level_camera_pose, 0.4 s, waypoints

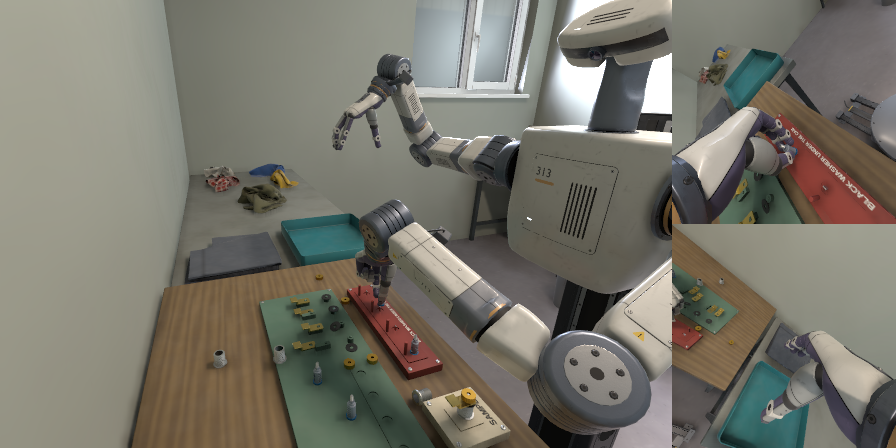R 64 125 973, 0 100 0, -94 0 -34, 96, tips 15 -12 123, 21 106 124, 4 106 125, -13 107 122, -28 104 102. L 99 397 641, 0 100 0, 1 0 -100, 6, tips 15 -37 124, 24 -58 125, 6 -57 126, -10 -41 63, -22 -39 57. Base. Camera 457, 0 35 94, 100 0 0
R516531493500600500406500466096t500500500i500500500m500500500r500500500l500500500 L525599410500600500501500400006t500500500i500500500m500500500r500500500l500500500 B500500500

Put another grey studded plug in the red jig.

L524600410499600502500502400000t500496499i500502499m500502499r500500501
